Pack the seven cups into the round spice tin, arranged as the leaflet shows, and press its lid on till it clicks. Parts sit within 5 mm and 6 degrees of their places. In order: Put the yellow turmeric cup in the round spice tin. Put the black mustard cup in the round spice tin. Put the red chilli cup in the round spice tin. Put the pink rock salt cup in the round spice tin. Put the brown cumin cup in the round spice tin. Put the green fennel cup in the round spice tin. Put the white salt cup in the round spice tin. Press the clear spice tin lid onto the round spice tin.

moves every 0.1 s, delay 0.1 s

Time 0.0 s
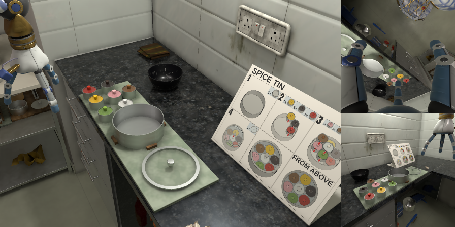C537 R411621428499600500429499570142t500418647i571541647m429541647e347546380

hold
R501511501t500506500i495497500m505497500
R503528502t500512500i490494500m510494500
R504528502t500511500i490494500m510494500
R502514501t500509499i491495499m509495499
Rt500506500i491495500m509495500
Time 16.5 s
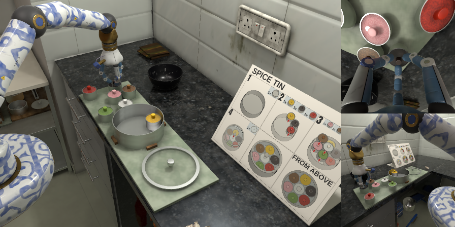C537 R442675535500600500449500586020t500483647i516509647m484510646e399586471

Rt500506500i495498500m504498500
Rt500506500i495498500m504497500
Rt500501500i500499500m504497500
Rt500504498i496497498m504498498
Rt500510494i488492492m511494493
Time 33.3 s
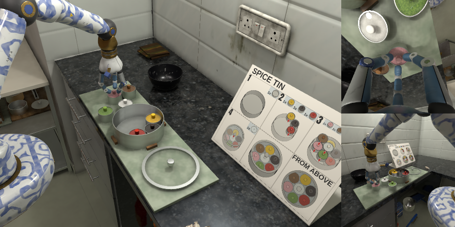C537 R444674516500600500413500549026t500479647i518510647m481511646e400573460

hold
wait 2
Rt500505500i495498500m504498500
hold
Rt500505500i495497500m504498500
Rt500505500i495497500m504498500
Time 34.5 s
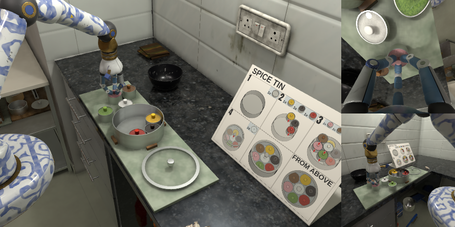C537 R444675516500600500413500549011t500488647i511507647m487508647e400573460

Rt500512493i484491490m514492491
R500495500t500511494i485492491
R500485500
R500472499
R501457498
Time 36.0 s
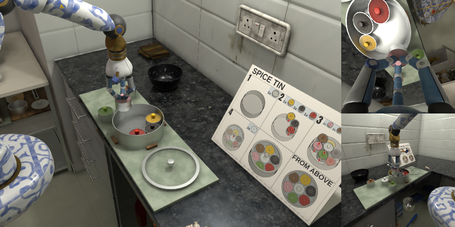C537 R459656476500600501413499549008t500489646i510506646m488507646e400555435

R501501497
hold
hold
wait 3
R499504499
R498509498
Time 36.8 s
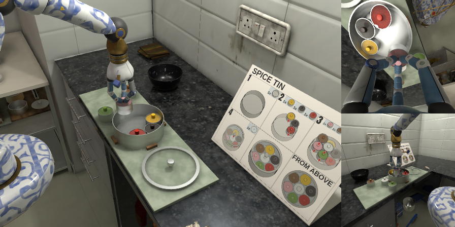C537 R460656475500600500413500549008t500489646i510506646m488507646e400556435

R498514498
R500518500
R500519500
R500519500e504506509
R500519500
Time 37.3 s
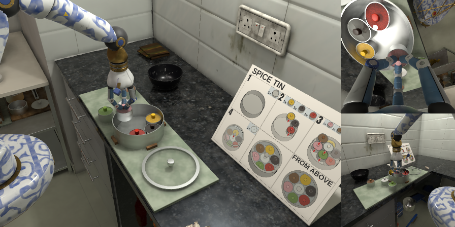C537 R459665475500600500413500549008t500489646i510506646m488507646e402558438

R500519501
R500516500
R500512499
R500507500
R500502500
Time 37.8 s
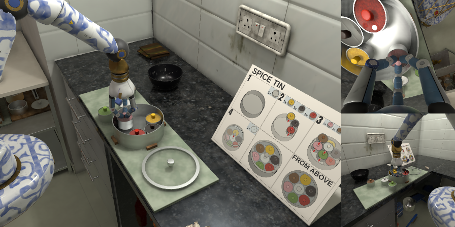C537 R459674475500600500413500549008t500489646i510506646m488507646e405561441

hold
hold
Rt500511494i486491491m516492490
R500498500t500504498i495497497m506497497
R500497500t500499500i501500500m499500500
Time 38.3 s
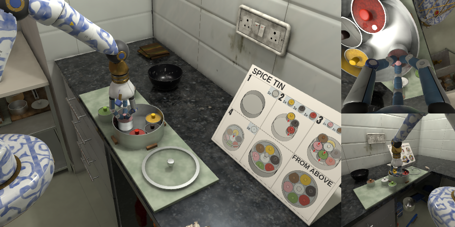C537 R459674475500600500413500549009t500488646i510506646m488507646e405561441

R500495500t500499500i501501500m499501500
R500490500t500498500i501501500m499501500
R500483502t500498500i501501500m498501500
R499476513500504500500t500497500i503502500
R499473528500509500500t500497500i503502500
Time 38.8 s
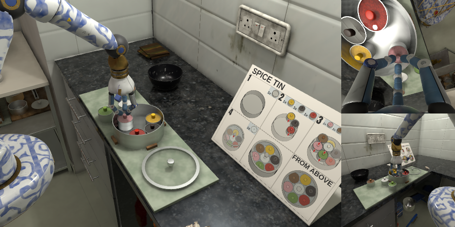C537 R459667477500600500414500551016t500485646i513508647m485509646e402559440

R499481543500512500500t500497500i503501500
R499494552500514500500i502501500
R499500557500516500500e502523534
R498500558501516500500e502527535
R498500558501516500500e503530533
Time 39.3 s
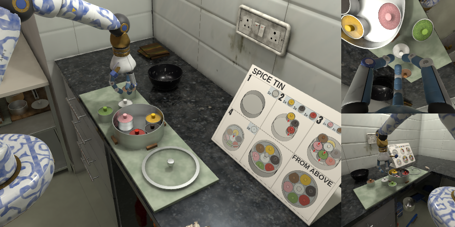C537 R458662504500600499430500572020t500482646i516509647m484509647e402568454

R499502556501516500500
R499509548501514500500
R499515537501512500500
R499511520501507500500
R500504507
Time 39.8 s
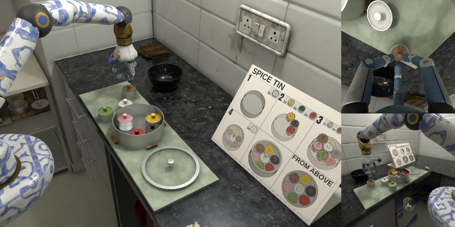C537 R458666526499600499448501586020t500482646i516509647m484509647e406584467

hold
hold
hold
R501512499t500497500i503501500m497502500
R500523499
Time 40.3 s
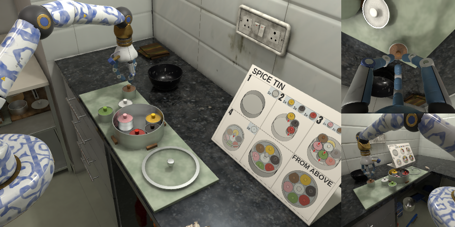C537 R458668526500600500448500586021t500482646i516509647m484509647e406585467

R500523500i502501500
R500514500
R500507499t500499500
hold
hold
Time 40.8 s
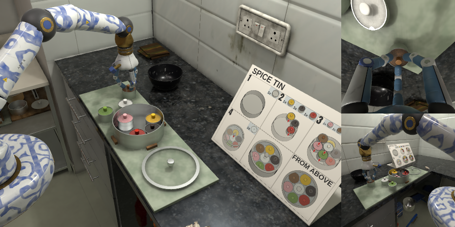C537 R458675526500600500448500586027t500479646i518510647m481511647e406587468

hold
Rt500504500i496498500m504498500
hold
Rt500504500i496498500m504497500
Rt500504500i495497500m504497500
Rt500504500m504497500
Rt500504500i495497500m505498500
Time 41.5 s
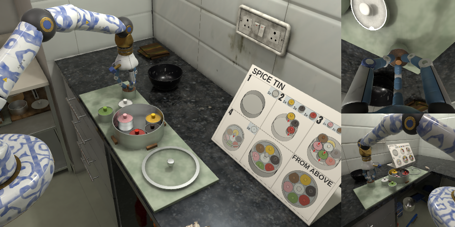C537 R458675526500600500448500586015t500484646i513508647m486508647e406587468

Rt500504501i499500500m505498500
Rt500502500i500500499m501500499
Rt500505497i491495495m509495495
R500500500t500510494i483490490m516491490
Rt500510494
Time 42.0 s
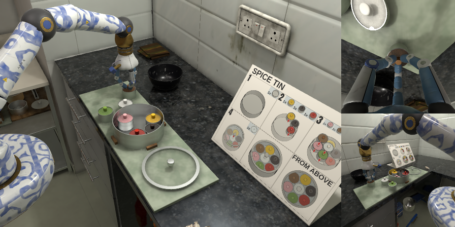C537 R458675526500600500448500586010t500487646i511506647m489506647e406587468

hold
R500495500i484492491
R500488500t500511495
R500477499500503500500t500511494m516492490
R500464499501507499500i483491490m517491490
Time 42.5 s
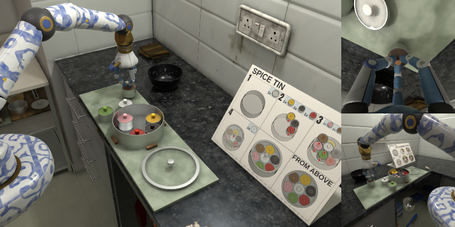C537 R458670526500600500450500587009t500488646i511506646m489506647e406585467

R502459493500510500500t500513493i481490488m518490488
R506461481500512500500t500514492i479489487m520489487
R511472469500513500500e494477484
R513485459500513500500e495478483
R515495454500513500500e497479481
